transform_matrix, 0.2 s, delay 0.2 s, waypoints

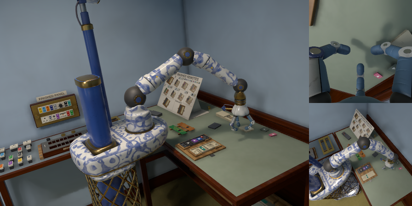R 554 -242 62, -2 0 -100, 100 -5 -2, 47, tips 0 -32 133, 27 16 132, -27 15 132. Base. Camera -507 -1152 760, 48 81 -34, 83 -54 -13
matrix: 0.046 0.999 -0.017 0.554 0.999 -0.046 0.001 -0.242 0.000 -0.017 -1.000 0.062; gripper: 0.047; thumb: 0.000 -0.032 0.133; index: 0.027 0.016 0.132; middle: -0.027 0.015 0.132
base: 0.000 0.000 0.000

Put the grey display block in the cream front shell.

matrix: 0.046 0.999 -0.016 0.554 0.999 -0.046 0.001 -0.243 0.000 -0.016 -1.000 0.062
base: 0.028 -0.004 0.000
